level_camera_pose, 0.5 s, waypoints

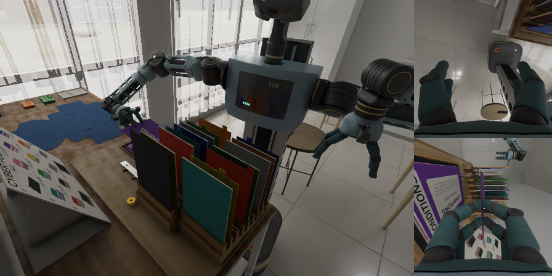R -270 458 786, 74 4 -67, 3 -100 -3, 0, tips 19 -5 130, 19 5 130, -19 5 131, -19 -6 130. L 382 342 446, 0 100 0, -85 0 53, 112, tips 19 66 131, 19 -66 131, -19 -66 131, -19 66 131. Base. Camera 576, 3 55 84, 100 -5 0
R433614446574504433503400497000t500500500i500500500m500500500r500500500 L596585362500600500415500553112t500500500i500500500m500500500r500500500 B500500500

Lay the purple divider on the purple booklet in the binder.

R432617452t500520487i500469477m500466474r500532476 L596586361
